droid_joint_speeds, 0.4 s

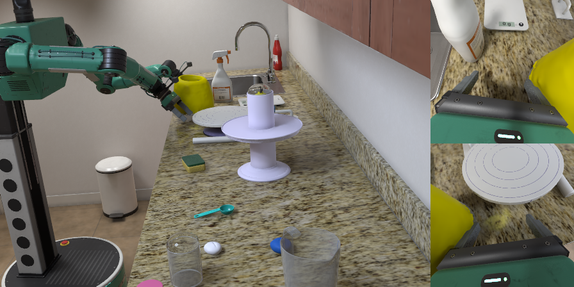R joints 84 -8 -116 76 -136 72 105, 657 144 59, 68 -6 -73, -3 -100 5, 106. L joints 13 43 -9 100 -148 62 16, 657 463 61, 68 5 -73, 2 -100 -4, 106. Torso joints 777. Base. Camera 1128 -1950 687, -16 93 -34, 99 14 -8

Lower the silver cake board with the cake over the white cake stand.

[0.23, 0.14, 0.19, 0.09, 0.21, 0.06, -0.22, 0.00, 0.41, -0.03, -0.07, 0.01, 0.08, 0.37, -0.01, 0.00, 0.005, 0.000, 0.000, 0.000]
